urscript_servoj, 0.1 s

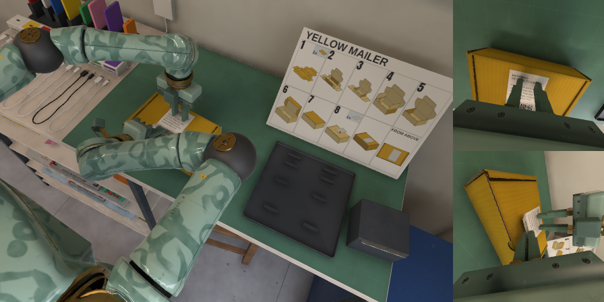R joints 110 6 -110 123 79 -128 77, 500 5 94, 85 -1 -52, 52 0 85, 3. L joints 110 2 -98 60 135 -108 91, 589 1 86, -6 1 -100, -1 -100 -1, 24. Torso joints 205. Base. Camera 171 -353 747, 49 23 -84, 51 -85 7
servoj([1.9131, 0.1044, -1.9234, 2.1552, 1.3727, -2.2358, 1.3482]) # right
rq_move(249) # right
servoj([1.9193, 0.0379, -1.7025, 1.0466, 2.3631, -1.8802, 1.5864]) # left
rq_move(200) # left
set_torso([0.205])
set_base([0.000, 0.000, 0.0000])

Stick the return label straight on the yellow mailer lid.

servoj([1.9207, 0.1056, -1.9146, 2.1535, 1.3862, -2.2332, 1.3354]) # right
rq_move(220) # right
servoj([1.9100, 0.0321, -1.7083, 1.0369, 2.3604, -1.8812, 1.5827]) # left
rq_move(199) # left
set_base([0.000, 0.000, 0.0003])
